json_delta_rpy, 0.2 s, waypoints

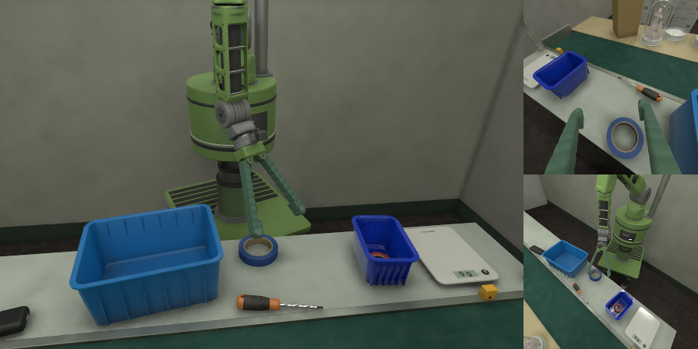R 605 -108 870, 59 14 -79, 27 -96 3, 138. Camera 1222 -483 1407, -78 40 -48, 46 89 1

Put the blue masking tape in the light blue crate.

{"arm": {"position": {"x": -28.0, "y": -25.8, "z": -24.5}, "rotation": {"roll": 1.5, "pitch": -0.9, "yaw": -5.4}}}
